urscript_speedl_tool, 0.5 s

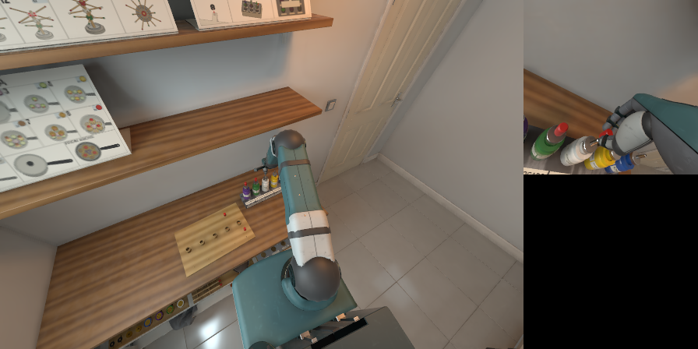R 23 837 737, 0 100 0, -13 0 99, 7, tips 15 37 124, 21 60 125, 4 58 125. Base. Camera 1059, 0 76 65, 100 0 0

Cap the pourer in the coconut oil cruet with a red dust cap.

speedl(in_tool([-0.001, -0.004, 0.039, 0.00, 0.00, 0.00]), a=5)
rq_move(255)
set_thumb([0.000, 0.000, 0.000])
set_index([0.000, 0.000, 0.000])
set_middle([0.000, 0.000, 0.000])
set_base([0.000, 0.000, 0.000])
